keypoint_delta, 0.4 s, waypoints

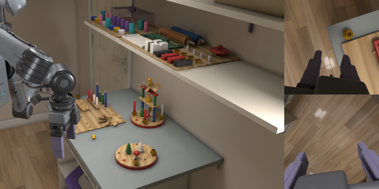R -208 540 828, 0 100 0, -14 0 -99, 94. L -627 904 2039, -1 92 39, 100 0 2, 37. Base. Camera 1043, 2 41 91, 100 -4 0

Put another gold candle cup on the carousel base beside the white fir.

R501500500 L501500500500500500500500500 B464560450
